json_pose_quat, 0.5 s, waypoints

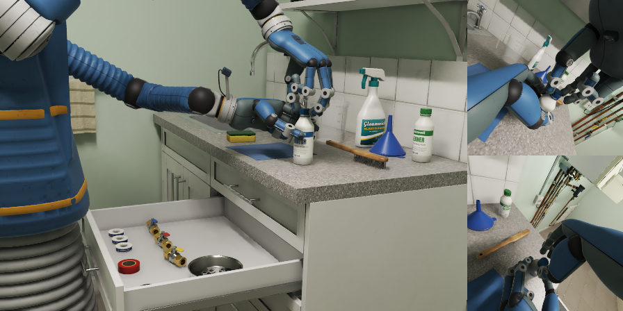R 779 -189 462, 0 0 -100, 43 -90 0, 40, tips 27 42 198, 42 108 200, 11 108 199, -18 64 106. L 777 -183 389, 46 -80 -38, -87 -50 -1, 46, tips 26 -37 198, 41 -108 200, 11 -110 199, -19 -69 90. Camera 25 -1424 631, 39 90 -21, 92 -39 2
{"right": {"position": [0.779, -0.189, 0.462], "rotation": [0.002, 0.976, 0.219, -0.002], "gripper": 0.040, "thumb": [0.027, 0.042, 0.198], "index": [0.042, 0.108, 0.200], "middle": [0.011, 0.108, 0.199], "ring": [-0.018, 0.064, 0.106]}, "left": {"position": [0.777, -0.183, 0.389], "rotation": [0.278, 0.717, -0.417, 0.484], "gripper": 0.046, "thumb": [0.026, -0.037, 0.198], "index": [0.041, -0.108, 0.200], "middle": [0.011, -0.110, 0.199], "ring": [-0.019, -0.069, 0.090]}}

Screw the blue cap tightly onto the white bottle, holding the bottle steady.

{"right": {"position": [0.778, -0.187, 0.462], "rotation": [0.000, 0.900, 0.437, -0.001], "gripper": 0.032, "thumb": [0.027, 0.041, 0.198], "index": [0.042, 0.098, 0.200], "middle": [0.011, 0.101, 0.199], "ring": [-0.018, 0.065, 0.106]}, "left": {"position": [0.778, -0.184, 0.388], "rotation": [0.278, 0.718, -0.416, 0.484], "gripper": 0.031, "thumb": [0.028, -0.073, 0.188], "index": [0.039, -0.092, 0.195], "middle": [0.010, -0.093, 0.194]}}
